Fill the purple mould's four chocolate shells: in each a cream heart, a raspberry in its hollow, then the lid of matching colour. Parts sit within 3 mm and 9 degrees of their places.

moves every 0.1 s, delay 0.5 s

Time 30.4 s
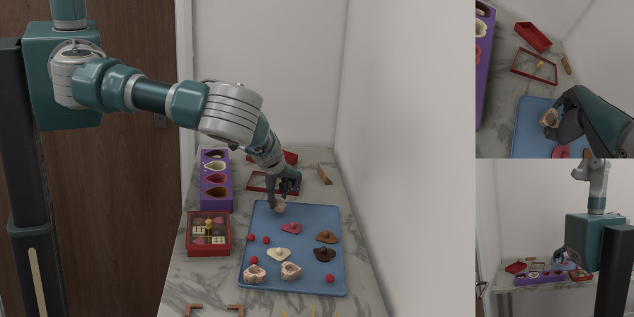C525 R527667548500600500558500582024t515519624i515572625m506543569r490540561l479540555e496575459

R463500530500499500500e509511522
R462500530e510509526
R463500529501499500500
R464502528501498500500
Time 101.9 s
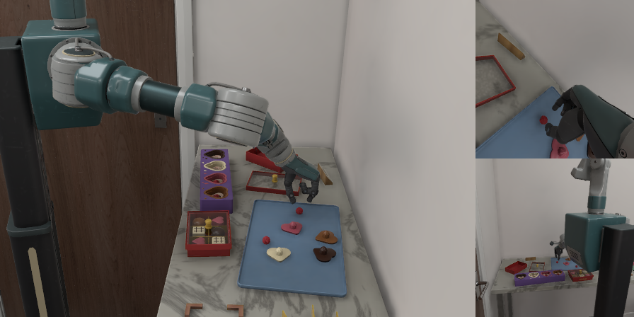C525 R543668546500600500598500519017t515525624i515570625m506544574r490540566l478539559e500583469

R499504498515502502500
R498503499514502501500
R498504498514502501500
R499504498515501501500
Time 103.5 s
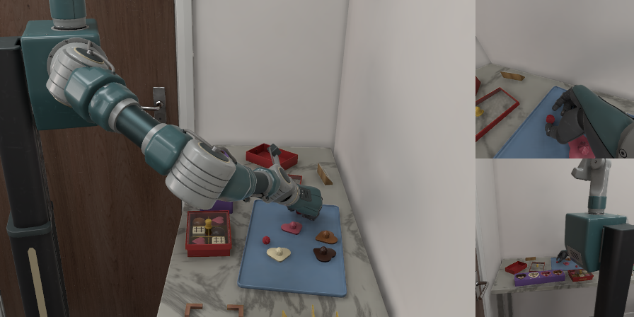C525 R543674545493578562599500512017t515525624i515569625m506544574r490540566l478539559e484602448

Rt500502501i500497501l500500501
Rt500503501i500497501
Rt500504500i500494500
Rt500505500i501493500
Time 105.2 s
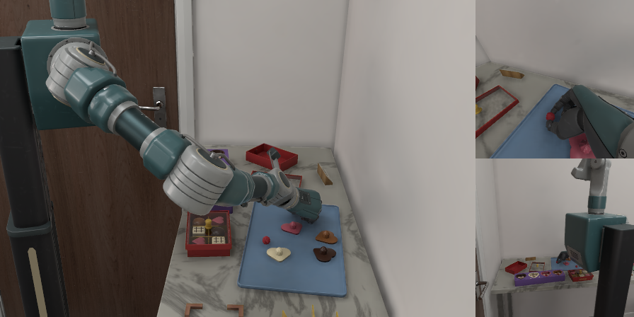C525 R543676545493578562599500512006t515532625i515561626m506544570r490540561l479540555e483604448

R498496503490500499500t501508498m500500498r500501499l500501499
R498496504486500499500
R498498504484500499500
R498498504483500498500
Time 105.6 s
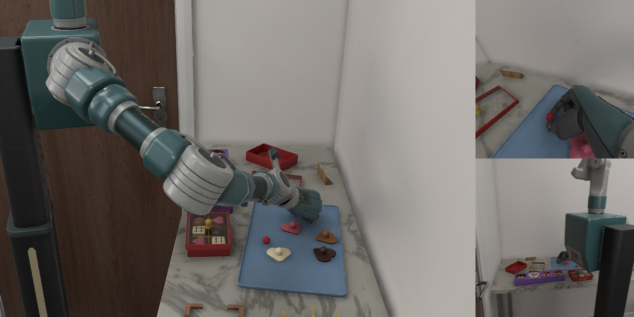C525 R543675545493578562599500512006t515531625i516560626m506544567r490540559l479540553e483604448

R498498504483500499500
R499498504484500499500
R498499504484500499500e515492520
R498499504483500499500e516490522
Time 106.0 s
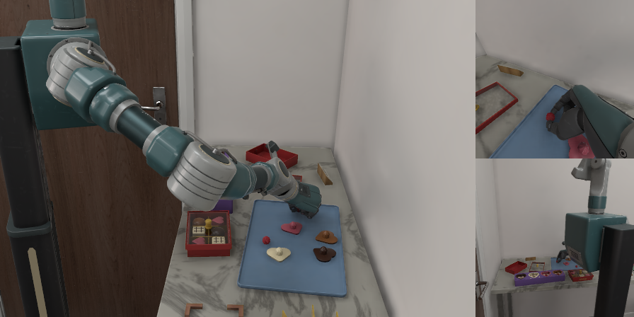C525 R543674546494587548599500511006t515531624i516560626m506544564r490541558l478541552e486601451

R498498505483500498500e515492524
R498499505483500498500
R498499504484500499500
R498499503484500499500
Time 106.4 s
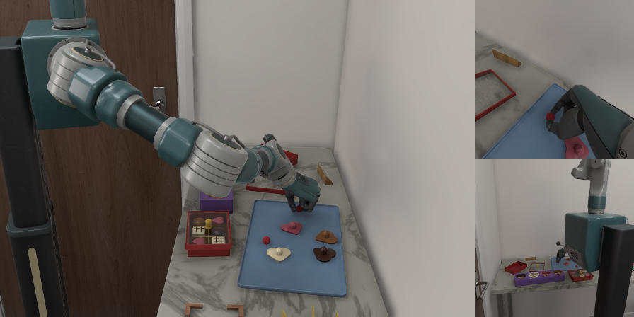C525 R543674546497596526599500511006t515531624i516560626m506544564r490541558l478541552e492599458

R498500504483500499500
R498500505483500499500
R498500505484500499500
R498500504484500498500
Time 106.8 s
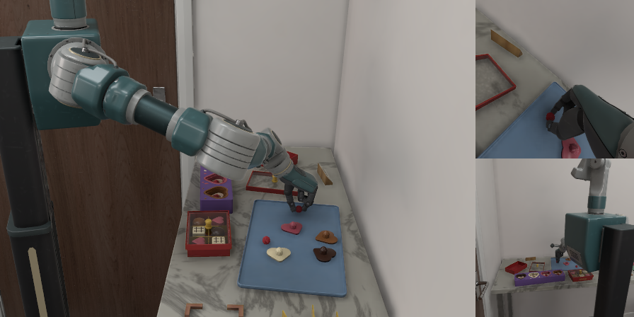C525 R543674547500600501599500511006t515531624i516560626m506544564r490541558l478541552e497596469

R498501503483500498500
R498501503483500499500
R498501504484500499500
R499501504484500499500
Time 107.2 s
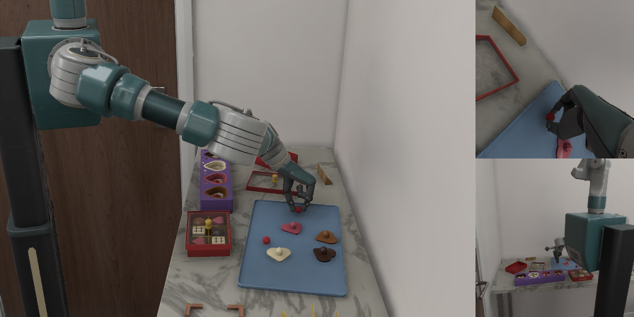C525 R543674547502597477599500512006t515531624i516560626m506544564r490541558l478541552e501595480

R498501503483500499500
R498501503483500498500
R498501503485500498500
R498501503488500499500
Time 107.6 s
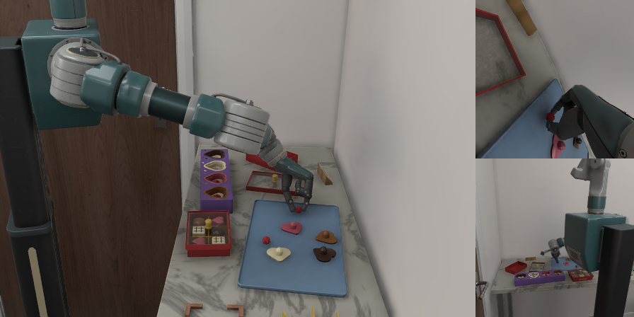C525 R542675547505589454599500511006t515531624i516560626m506544564r490541558l478541552e502595493

R498501502492500500500
R498503501
R499503500499500499500
R499502500
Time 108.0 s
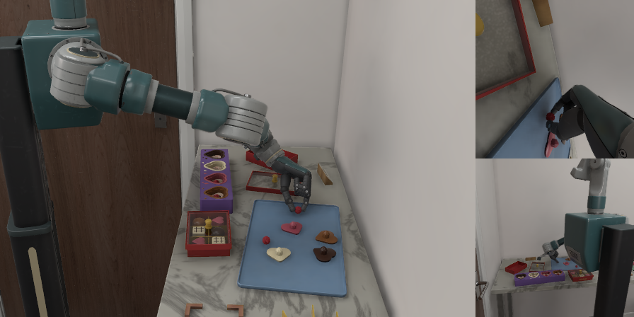C525 R543675547508575434599500512006t515531624i516560626m506544564r490541558l478541552e501597506

R499501501500500500500t501504499i501496499
Rt500501500i500499500
Rt500499500i500501500
Rt500498500i500502500
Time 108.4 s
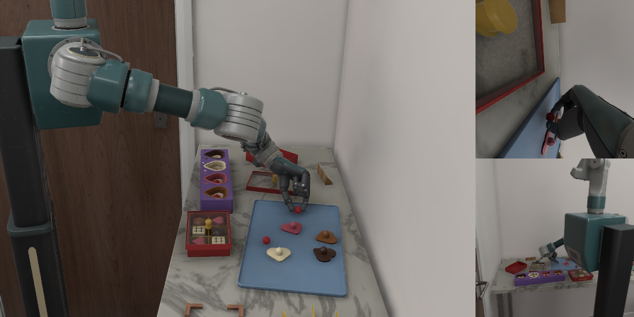C525 R542676548508568427599500511006t515531624i516560626m506544564r490541558l478541552e500598510

Rt500498500i500502500
R498499500t500497500i499503500
Rt500493500i499508500m500499503r500500502l500499502
Rt500496500m500499505r500499504
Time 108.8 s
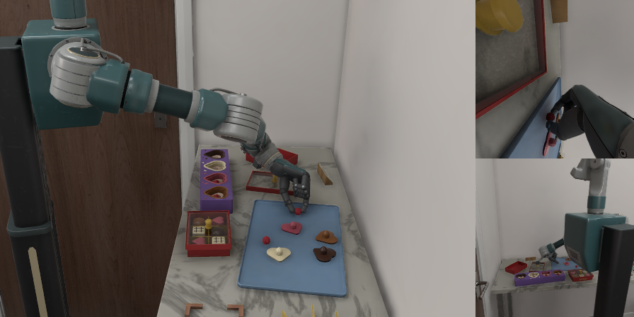C525 R543676548508568427599500511007t515530625i516561626m506544564r490541558l478541552e500599510

Rm500500504l501498504
Rm500500502l501498503
Rm500500502r500500502l501499503
Rm500500502r500500502l500499502
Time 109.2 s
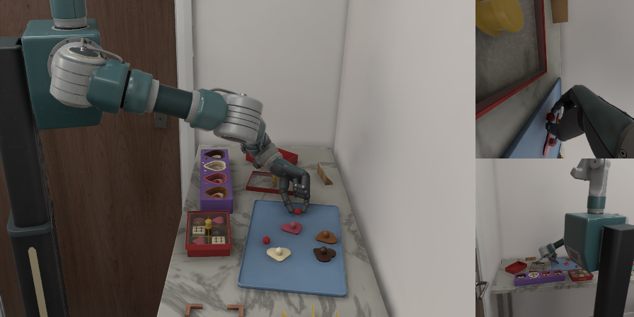C525 R542676548508568427599500512011t515528625i515564626m506544564r490541558l478541552e500599510

Rm500500502l500500502
Rm500500502r500500502l500500502
Rm500500502r500500502
Rm500500502
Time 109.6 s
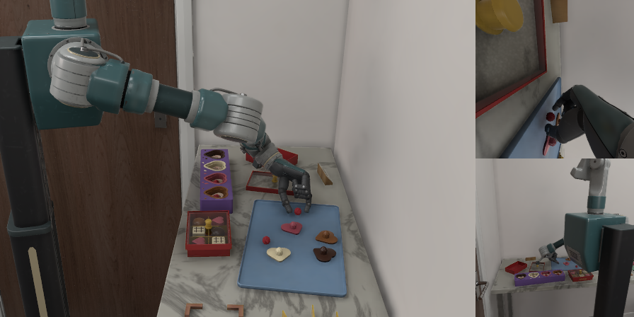C525 R542676548508568427599500511018t515524625i515570626m506543570r491540563l479539557e500599510

Rm500500502r499500502l500500501
R499497501m500500502
R499494501
R499490500502499500500m500501501
R499487499506498500500
R499487498510496501500
R499492498513494502500
R499495498514493502500
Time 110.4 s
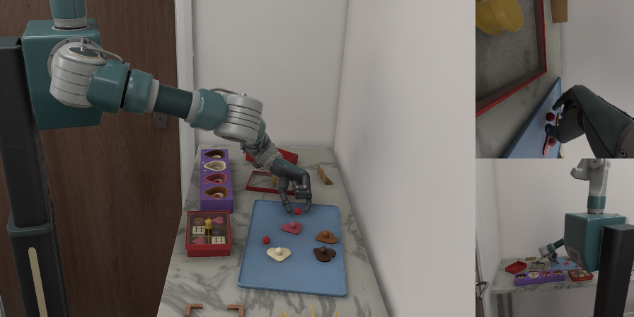C525 R542676548508568427599500512018t515524625i515571626m507543573r490540566l479539560e501598510

R499496498514493502500
R499496499515493503500
R499496498515493503500
R499496497515493503500
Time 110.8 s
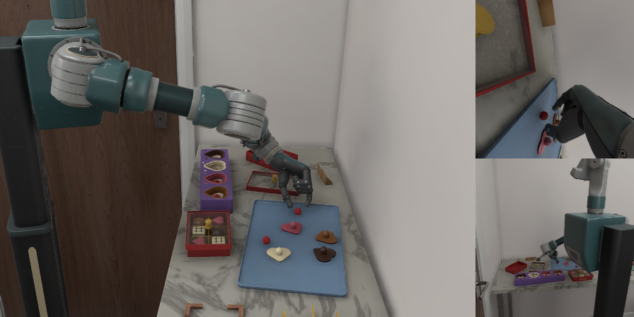C525 R542671547510576435599500516018t515524625i515571626m507544574r490540566l478539560e503593500

R500496498515493504500
R500496498514493505500
R500497498514493505500
R500497497514494505500
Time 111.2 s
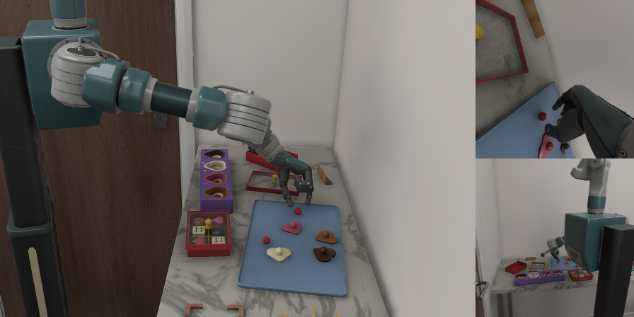C525 R542670547512588454596500526018t515524625i515571626m507544574r490540566l478539560e503590486

R499498497514494506500
R499497498513494505500
R500497498511494504500
R500498499507496503500
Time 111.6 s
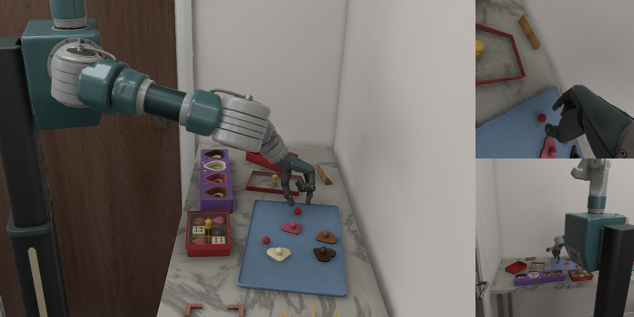C525 R542669547509596475593500536018t515524625i515571626m507544574r490540566l478539560e500588472

hold
R499499501501500500500
hold
hold
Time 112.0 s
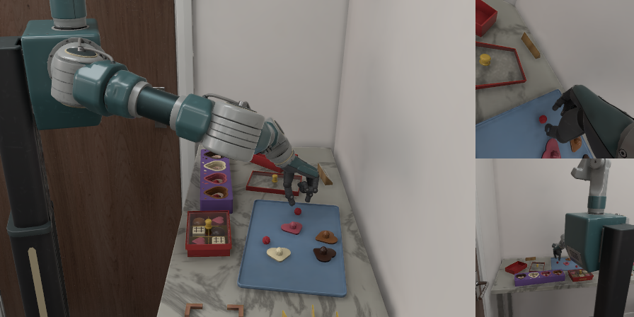C525 R542668546502600495589500545018t515524625i515571626m507544574r490540566l478539560e497588462

hold
R497508502
R496516503
R497518503
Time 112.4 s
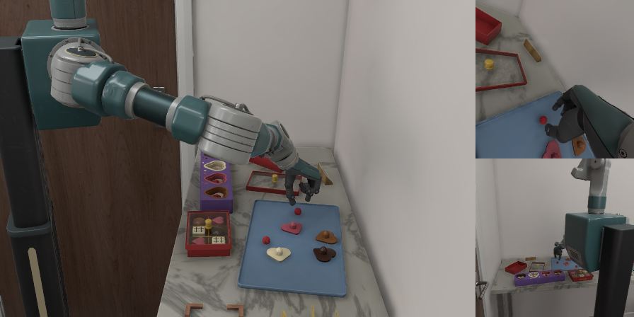C525 R542668546500600500588500547018t515524625i515571626m507544574r490540566l478539560e496588461

R498514501t500503500i500496500
R499510500t501505499i501493499r500500499l500500499
R499506500t500503500i500496500l501500500
hold
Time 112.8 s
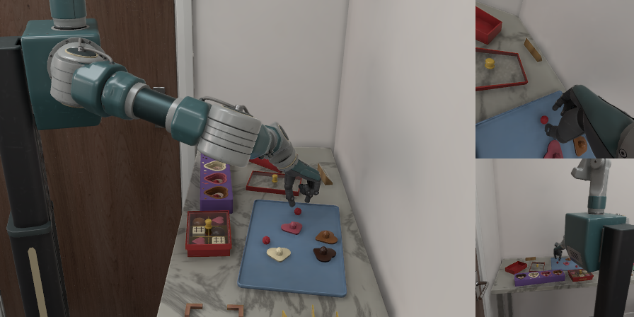C525 R542671547500600500588500547018t515524625i515571626m507544574r490540566l478539560e496590462

Ri500501500
Rt500502500i500496500
Rt500505500i501493500
Rt500506500
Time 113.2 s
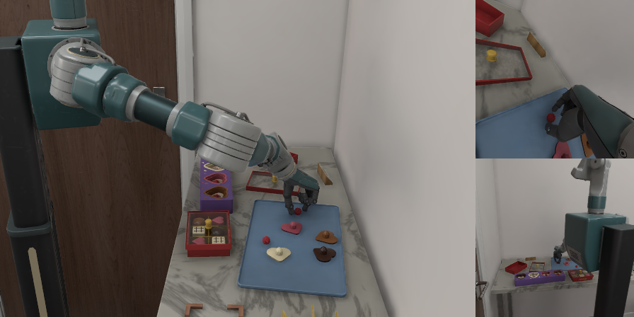C525 R542676547500600500588500547012t515528624i515565626m507544574r490540566l478539559e496592463

Rt500505500i501493500
Rt500503499i500495498
Rt501506498i501492497m500500497r500500498l500500498
Rr500500497l500500497
R498496501500499500500t500510498i501492498m500500497
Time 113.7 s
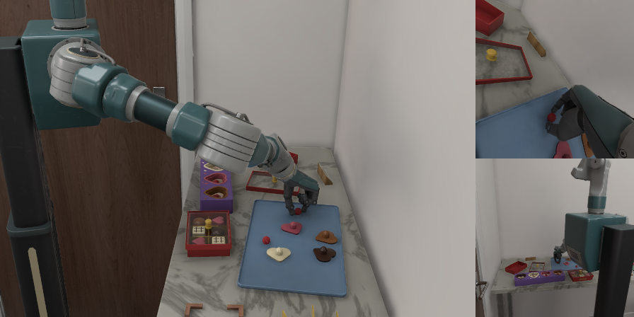C525 R542676547500600500588500547008t515530625i516562626m507544574r490540566l479539560e496592463

R498490501500498500500t500509498m500500497r500500497l501500497
R498481502500495500500
R496474505500491500500m500500497r500501497l500501498
R490469512500488501500
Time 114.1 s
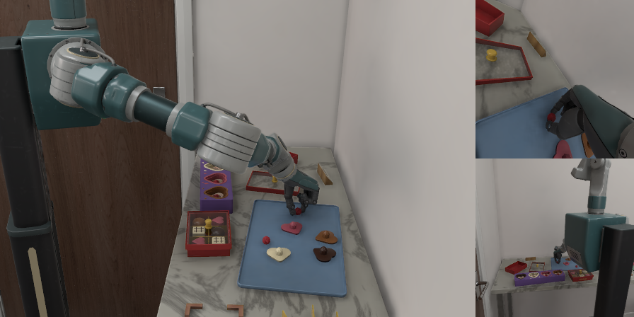C525 R542676547500600500588500547007t515530625i516560626m507544573r490540565l479539559e496592463

R484468521500488501500
R477475530499488500500m500500498r500501499l500501499
R472485537499488500500
R470493540500489500500
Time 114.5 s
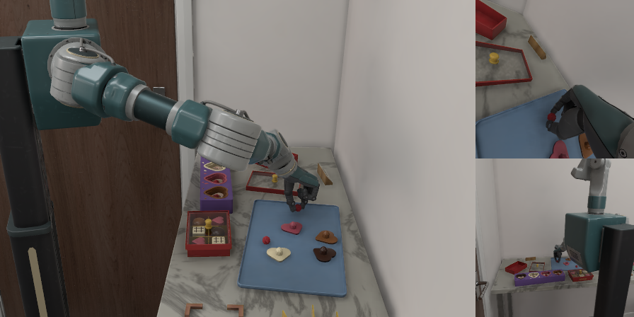C525 R541671547500600500586500552006t515531625i515560626m507544569r490540561l479539555e496588461

R470498540500489500500
R470500540500488500500
R469500540501488500500
R469500540501489501500
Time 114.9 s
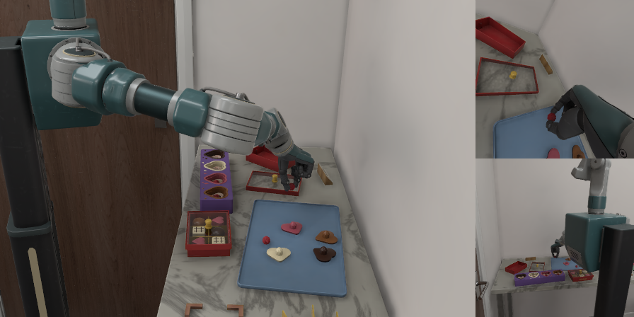C525 R534659557500600500575500566006t515531625i515560626m507544567r490541560l478540554e499582465

R469499540500489500500
R470499540500488500500
R470500540500488500500
R470500540500489500500
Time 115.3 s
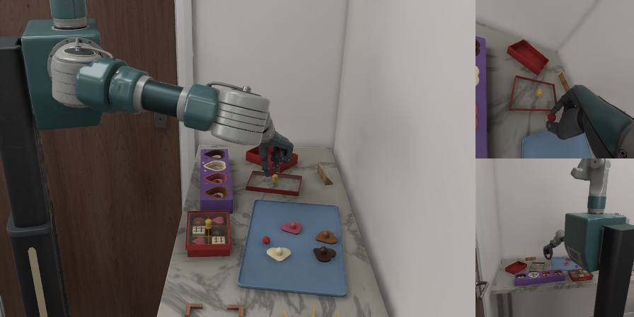C525 R521658573500600500562500578006t515531625i515560626m507544566r490542559l478541554e502584476

R469499540500489500500
R469500539501489500500
R470500539501488500500
R472502537500488500500
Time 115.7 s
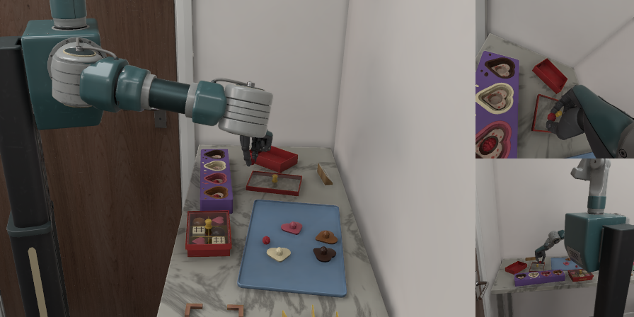C525 R507658590500600500548500588006t515531625i515560626m507544566r490542559l478541554e504586491

R474505534500489500500
R479508526500489500500
R486510517500489500500
R492508509500491500500
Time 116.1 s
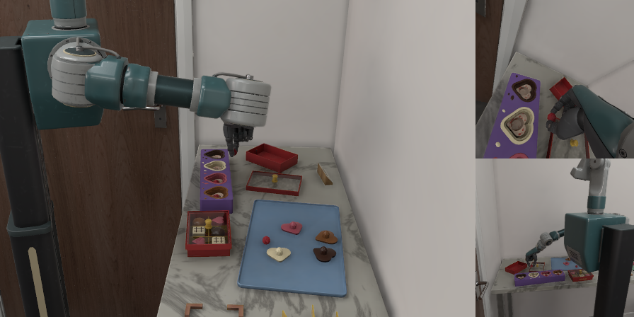C525 R494658606500600500533500595006t515531625i515560626m507544566r490542559l478541554e504587507

R496506503501494500500e499498505
Re500498501
R499501499500499500500
R499500500
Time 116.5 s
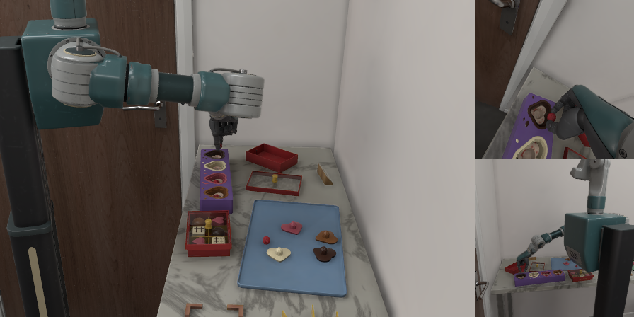C525 R484661619500600500516500599006t515531625i515560626m507544566r490542559l478541554e501588519

hold
hold
hold
hold
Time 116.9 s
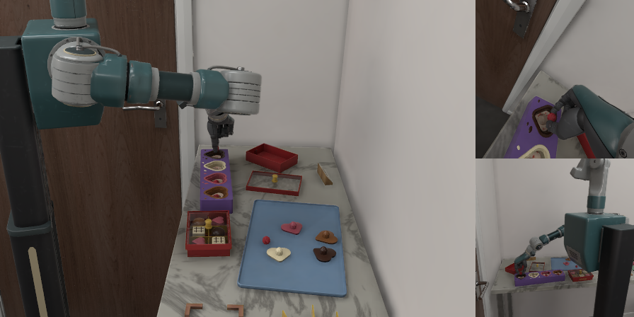C525 R483663620500600500508500600006t515531625i515560626m507544566r490542559l478541554e501587520

hold
R499500499
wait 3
R497503500
R495505501
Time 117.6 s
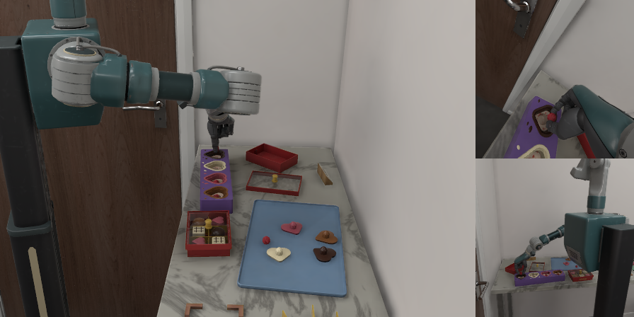C525 R483663620500600500508500600006t515531625i515560626m507544566r490542559l478541554e501587520

R495506501
R498506501
R499505500
R499503500t501506499i501494499
R499502500t500502500i500498500
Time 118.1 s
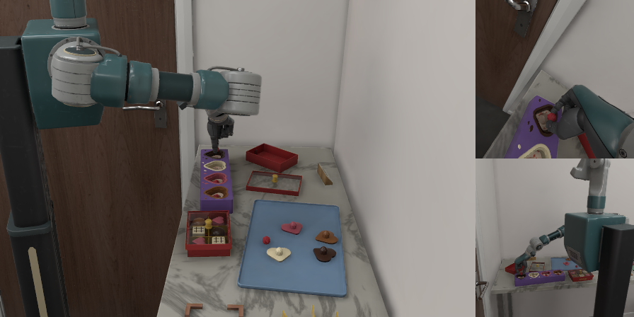C525 R483664620500600500508500600006t515531625i515560626m507544566r490542559l478541554e501588520

Rt500499500i500501500
Rt500499500
Rt500498499i500502499
Rt500498500i500502500
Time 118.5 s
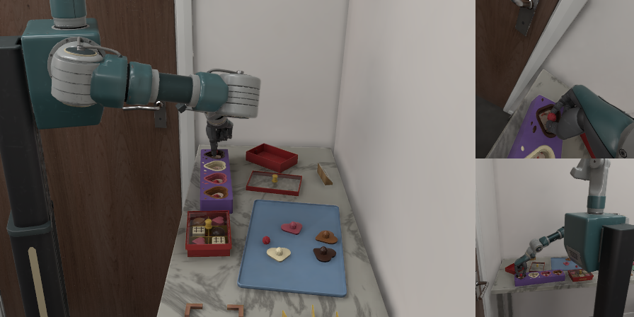C525 R482666620500600500508500600006t515531625i515560626m507544566r490542559l478541554e500590521

Rt500494499i499507499m500500501r500500501l500500501
Rt500496500m500500502r500499503l500500502
Rt500498500i500504500r500499505
Rt500501500i500501500m500500502r500499505
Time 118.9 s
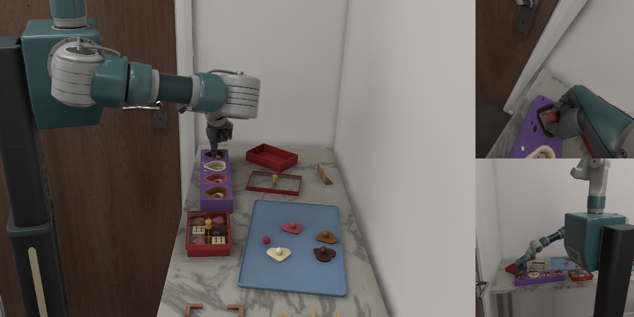C525 R482667620500600500508500600009t515529625i515562626m507544566r490542559l478541554e500590521

Ri500499500m499500502r500499503l500500502
Rr500500502
Rm500500502
Rm500500502l500500501
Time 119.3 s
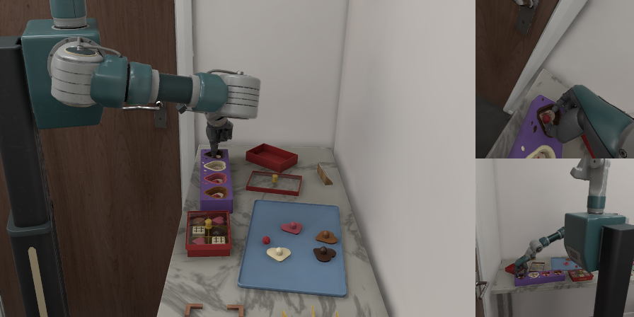C525 R482667620500600500508500600016t515525624i515568625m507544568r490541562l478541555e500590521

Rm500500502
Rm500500502
R499496500500501500500m500500502l501498502
R499491499500502500500t500498500i500502500m500500502
R501485493500504500500m500500502
R503482485500507499500m500500502
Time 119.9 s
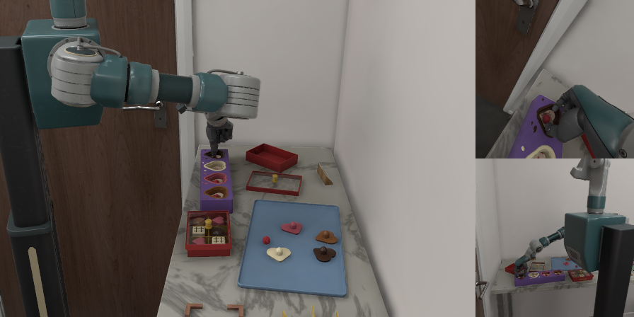C525 R482667620500600500508500600015t515526624i515568625m506544571r490540566l478541558e500590521

R508484472500509499500
R511489461500510500500
R514494453500509500500
R514498450500509500500
R514500449499509500500
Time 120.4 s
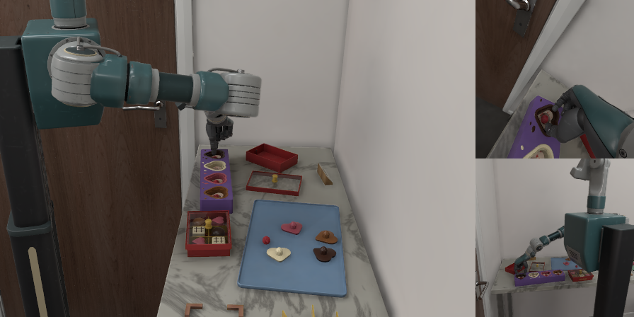C525 R483662618500600500513500599017t515524624i515570626m506543573r490540566l479539560e502587517

R514500449499509500500
R515500450500509500500
R515501450500509500500
R514501450499509500500
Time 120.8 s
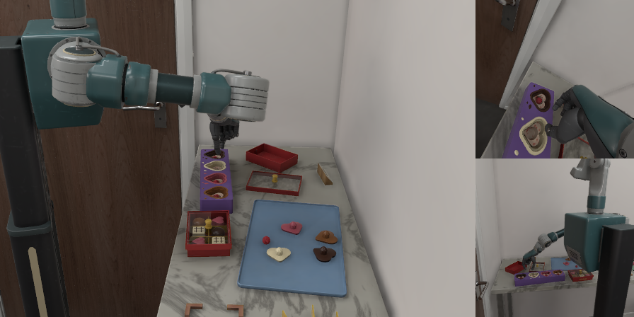C525 R489658601500600500526500596018t515524624i515570626m506543574r490540566l479539560e504585498

R514500449499509500500
R514500449499509500500
R514500449499508500500
R515499450500508500500
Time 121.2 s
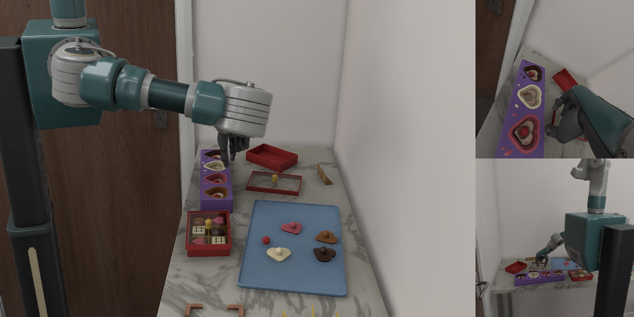C525 R496658579500600501539499592018t515524624i515570626m506543574r490540566l479539560e502585476

R515499450500509500500
R514500449499509500500
R514501449499509500500e470490466
R514501450499509500500e469490468
